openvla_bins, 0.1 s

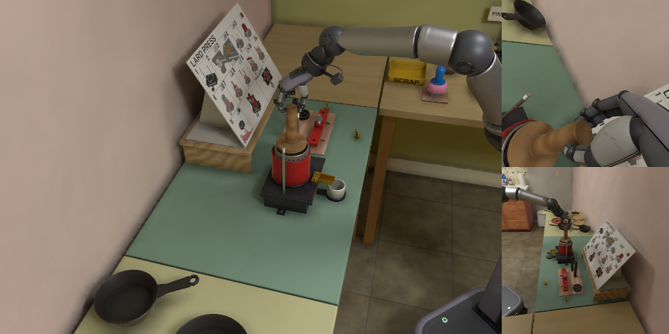R 103 -147 1208, 4 76 65, -100 6 -1, 22, tips 13 21 104, 20 56 105, 5 56 105, -9 36 47. Base. Camera 943, -5 -76 -65

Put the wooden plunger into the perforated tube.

128 131 130 128 128 128 24 128 128 128 128 128 128 128 128 128 128 128 128 128 128 128
